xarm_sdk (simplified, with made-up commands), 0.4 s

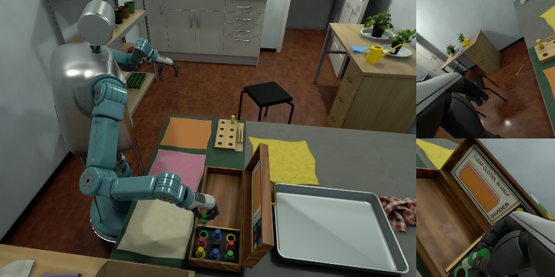R 243 -666 137, 1 0 -100, 95 -32 1, 10, tips 15 34 124, 22 58 125, 4 60 125. L 426 173 227, 9 0 -100, -100 4 -9, 70, tips 15 -4 125, 21 -89 126, 4 -89 125. Base. Camera 32 -1121 927, 34 68 -66, 90 -44 0
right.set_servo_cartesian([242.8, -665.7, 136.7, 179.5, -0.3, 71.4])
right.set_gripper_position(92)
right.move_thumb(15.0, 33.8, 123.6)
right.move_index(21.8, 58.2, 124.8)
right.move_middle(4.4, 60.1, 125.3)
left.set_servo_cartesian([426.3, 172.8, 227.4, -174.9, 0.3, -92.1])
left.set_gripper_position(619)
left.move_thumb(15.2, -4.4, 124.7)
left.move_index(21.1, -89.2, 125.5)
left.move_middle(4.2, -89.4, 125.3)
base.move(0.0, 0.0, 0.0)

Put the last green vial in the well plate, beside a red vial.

right.set_servo_cartesian([234.5, -678.5, 108.5, 179.6, 0.2, 71.4])
right.set_gripper_position(0)
right.move_thumb(16.0, 44.1, 120.6)
right.move_index(20.8, 52.7, 123.3)
right.move_middle(4.7, 54.7, 123.1)
left.set_servo_cartesian([426.5, 173.0, 227.3, -174.9, 0.4, -92.1])
left.set_gripper_position(620)
left.move_thumb(15.3, -4.1, 124.7)
left.move_index(21.0, -89.0, 124.7)
left.move_middle(4.2, -89.8, 126.0)
